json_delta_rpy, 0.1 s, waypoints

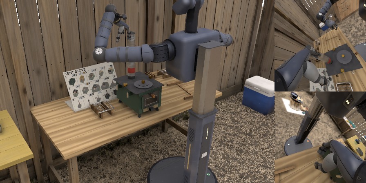R 318 -220 1026, -2 0 -100, -64 77 1, 32, tips 15 23 124, 24 70 125, 6 70 125, -10 40 66, -22 39 59. L 445 221 1262, 0 6 -100, -23 97 6, 89, tips 14 5 125, 24 -98 126, 6 -99 126, -10 -40 66, -22 -39 59. Base. Camera -1136 1202 1836, 73 -51 -46, -57 -82 1

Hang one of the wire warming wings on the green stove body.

{"right": {"position": {"x": 0.1, "y": 0.2, "z": -0.1}, "rotation": {"roll": 0.0, "pitch": -0.5, "yaw": -0.1}, "thumb": {"thumb_x": -0.7, "thumb_y": -0.5, "thumb_z": 0.0}, "index": {"index_x": 0.0, "index_y": 0.1, "index_z": 0.0}, "middle": {"middle_x": 0.0, "middle_y": 0.4, "middle_z": 0.0}, "ring": {"ring_x": 0.0, "ring_y": -0.8, "ring_z": -0.5}, "little": {"little_x": 0.6, "little_y": -0.1, "little_z": -0.9}}, "left": {"position": {"x": 5.7, "y": 33.8, "z": -97.3}, "rotation": {"roll": 0.9, "pitch": 0.5, "yaw": -2.5}, "grip": 0.93, "thumb": {"thumb_x": 0.1, "thumb_y": 0.8, "thumb_z": -0.1}, "index": {"index_x": 0.0, "index_y": -0.2, "index_z": 0.0}, "middle": {"middle_x": -0.1, "middle_y": -0.4, "middle_z": -0.1}, "ring": {"ring_x": 0.0, "ring_y": -0.1, "ring_z": -0.5}, "little": {"little_x": 0.2, "little_y": 0.0, "little_z": 0.1}}}
